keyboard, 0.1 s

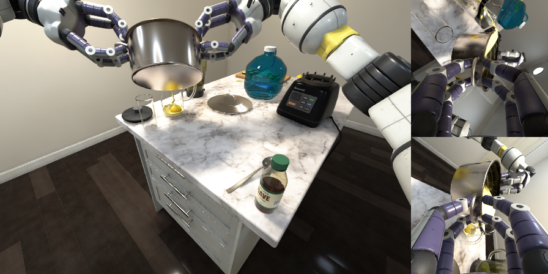R -11 90 690, -84 42 -35, -55 -68 48, 17, tips 28 -23 235, 29 19 234, -29 18 233, -29 -23 235. L -269 90 643, 92 38 -3, 31 -70 64, 15, tips 30 19 232, 29 -22 232, -29 -24 233, -29 19 231. Camera 416, 0 58 81, 100 0 0

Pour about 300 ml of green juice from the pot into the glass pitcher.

R> x14 L> x15
